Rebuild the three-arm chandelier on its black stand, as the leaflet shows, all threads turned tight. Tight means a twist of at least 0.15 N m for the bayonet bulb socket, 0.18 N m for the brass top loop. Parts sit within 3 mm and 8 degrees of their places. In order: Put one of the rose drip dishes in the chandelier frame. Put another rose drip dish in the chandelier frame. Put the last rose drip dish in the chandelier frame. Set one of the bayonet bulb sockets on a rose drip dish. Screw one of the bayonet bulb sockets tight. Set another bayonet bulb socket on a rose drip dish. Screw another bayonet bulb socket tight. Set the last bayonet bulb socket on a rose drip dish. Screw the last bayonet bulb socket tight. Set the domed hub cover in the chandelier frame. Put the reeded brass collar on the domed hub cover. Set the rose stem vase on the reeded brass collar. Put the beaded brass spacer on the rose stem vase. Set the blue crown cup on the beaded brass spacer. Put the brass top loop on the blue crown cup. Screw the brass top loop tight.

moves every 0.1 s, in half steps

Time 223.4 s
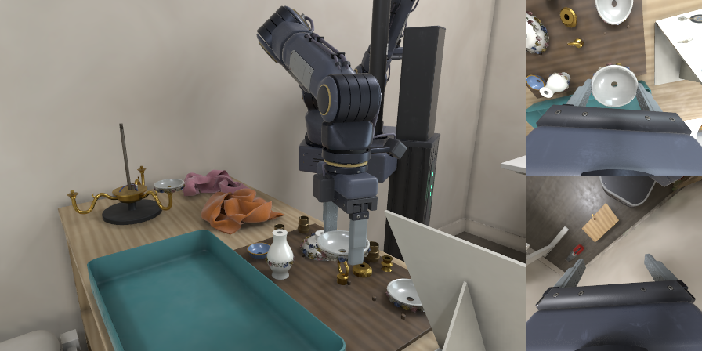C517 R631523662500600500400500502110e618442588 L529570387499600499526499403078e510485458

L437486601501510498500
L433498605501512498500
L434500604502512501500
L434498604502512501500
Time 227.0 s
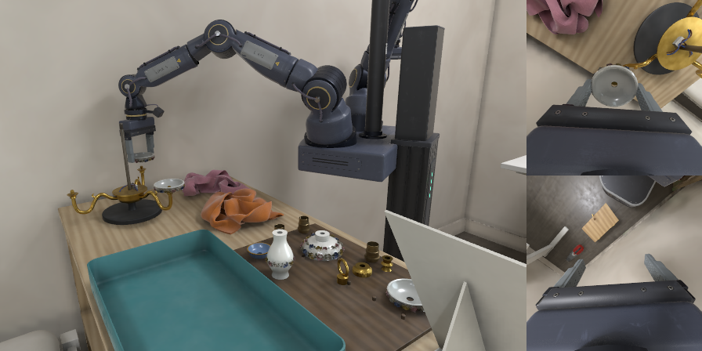C517 R631523662500600500400500502110e618442588 L398575548500600500456500410078e470484547

L500506500500500500500
hold
hold
hold
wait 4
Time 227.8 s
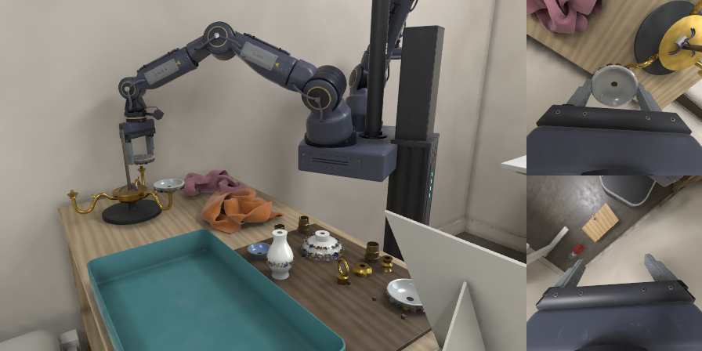C517 R631523662500600500400500502110e618442588 L398576548500600500456500410078e469485547

L504498495
hold
hold
hold
L498506499
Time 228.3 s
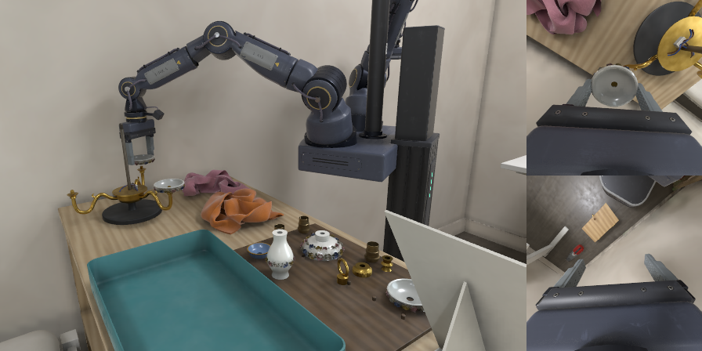C517 R631523662500600500400500502110e618442588 L398576547500600500456500410078e469484547

L496512499
L497512497
L500506500
L503506500
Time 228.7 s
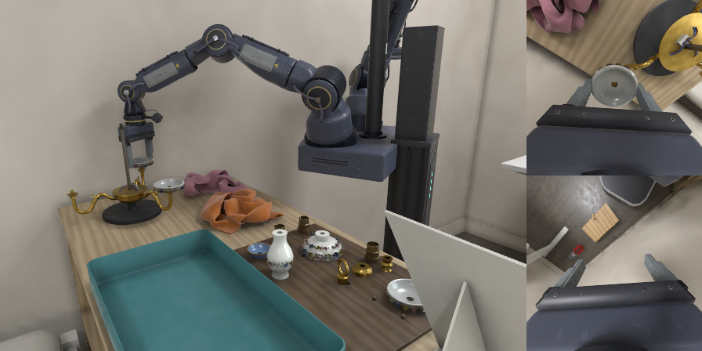C517 R631523662500600500400500502110e618442588 L397579547500600500456500410078e468487547

L503506500
L501504498
hold
hold
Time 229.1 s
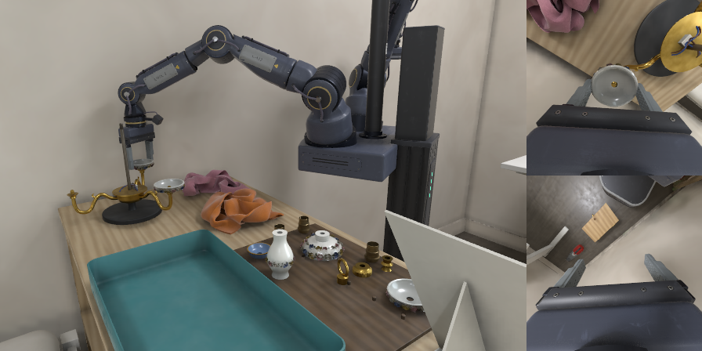C517 R631523662500600500400500502110e618442588 L397580547500600500456500410078e468487547

hold
L503504500
L503510500
hold
L501500498
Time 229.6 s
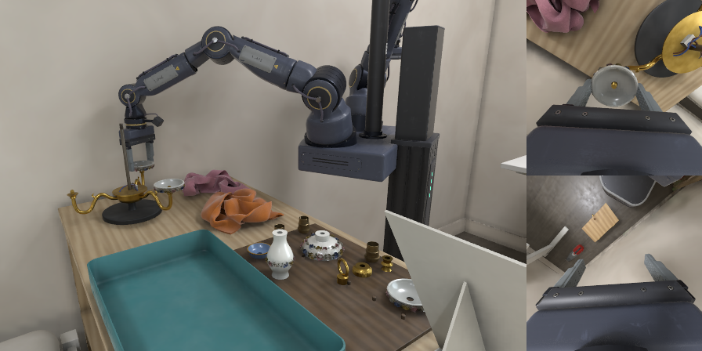C517 R631523662500600500400500502110e618442588 L397581547500600500456500410078e468488547

hold
hold
L501500498500500500522
hold
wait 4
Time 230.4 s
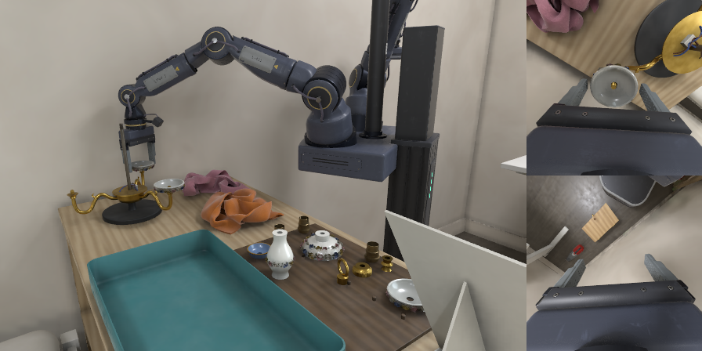C517 R631523662500600500400500502110e618442588 L397582547500600500456500410100e468488547

hold
hold
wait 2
L503476500
L503450500
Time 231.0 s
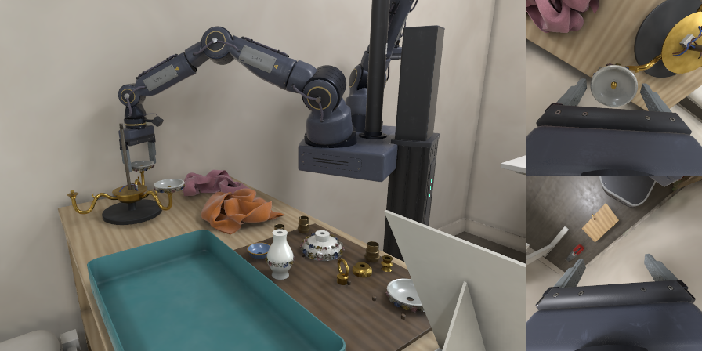C517 R631523662500600500400500502110e618442588 L397580547500600500456500410100e468487547

L506428502
L517422504
L553444508e542432512
L591472506500498500500e561416514
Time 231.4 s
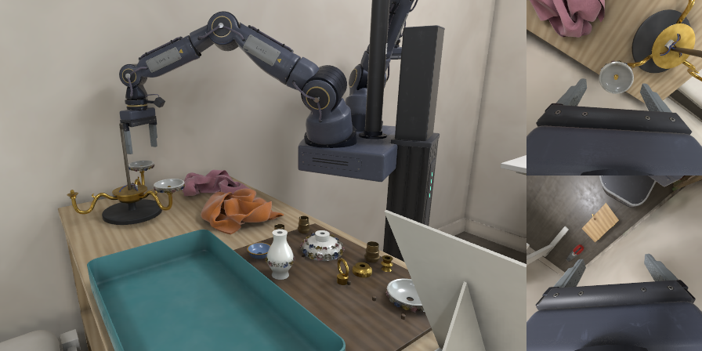C517 R631523662500600500400500502110e618442588 L402566548500600500456500410100e474476547

L609490485e567414498
L612496456500496500500e562422479
L603498433
L594500419500498497500
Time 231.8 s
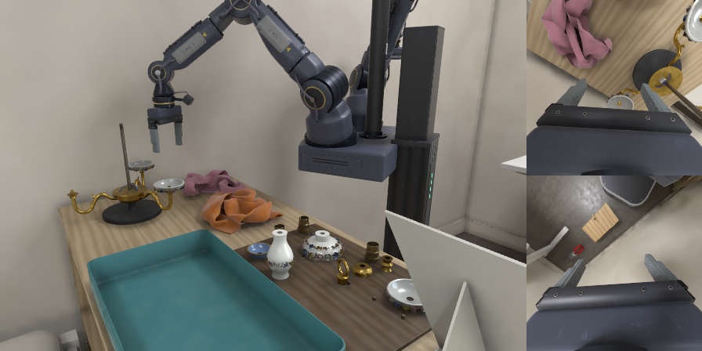C517 R631523662500600500400500502110e618442588 L425565541499600500458500409100e488459544

L588500410500498497500
L584500406498496499500
L580498408
L581498406500498500500
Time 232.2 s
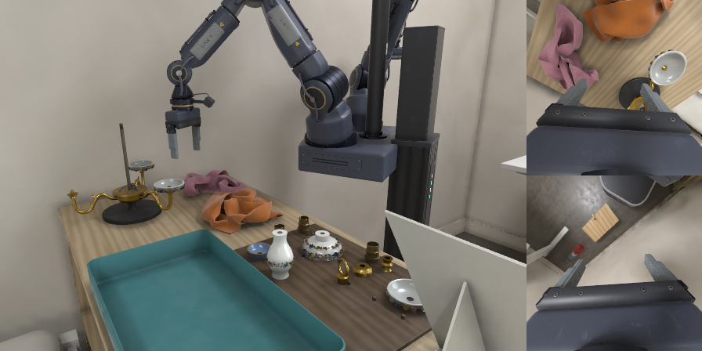C517 R631523662500600500400500502110e618442588 L443565521499600500460500408100e497450531

L584500403500498500500
L582500405498496499500e541480448
L580500408e540484452
L581500409500498500500e542486449
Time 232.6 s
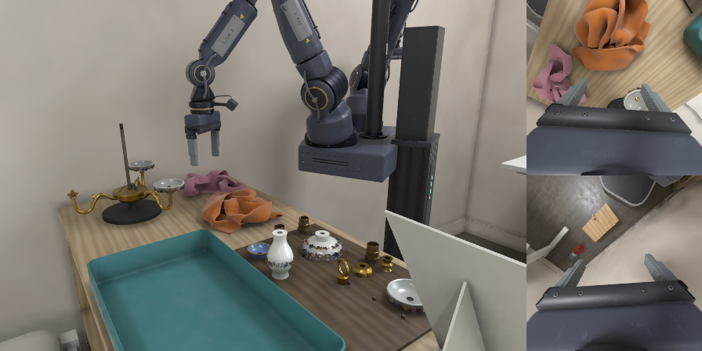C517 R631523662500600500400500502110e618442588 L461565501500600500462500408100e506445519

L584498406500496500500
L580498408
L578500409498498499500
L581500409498496499500
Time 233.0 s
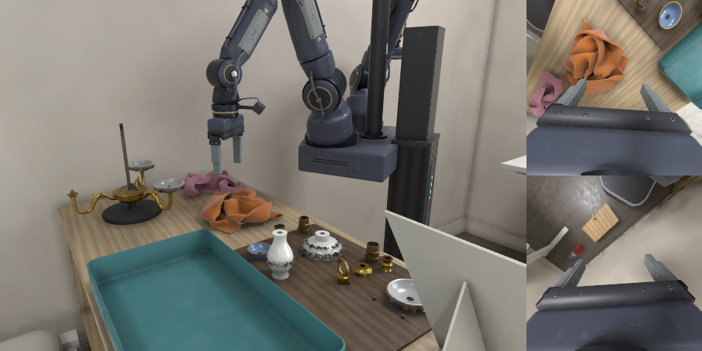C517 R631523662500600500400500502110e618442588 L479565481499600500464500407100e516443508

L583500410
L584500412500498500500
L585500414500498500500
L587500414498496499500
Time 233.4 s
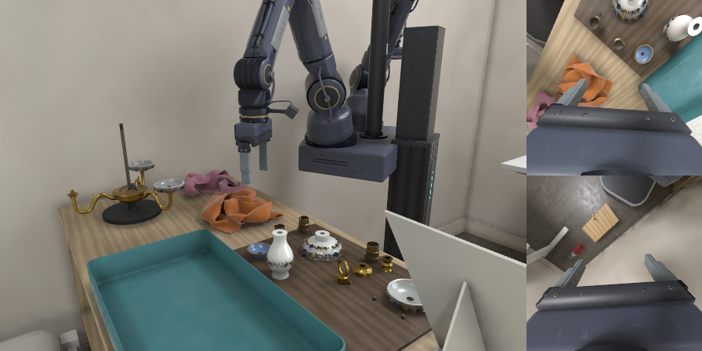C517 R631523662500600500400500502110e618442588 L497565462499600501466500406100e518443504

L589500413
L589500415498498499500
L590500414498498499500
L586500416500498500500
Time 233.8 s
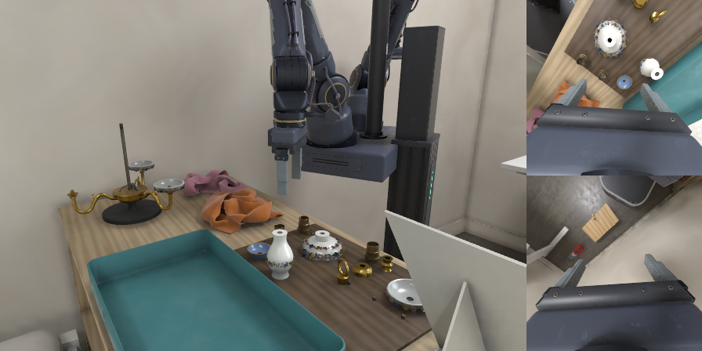C517 R631523662500600500400500502110e618442588 L516565443499600500468500405100e512449496

L589500415500498500500
L592498412498498499500
L589498415498496499500e491554427
L592498415
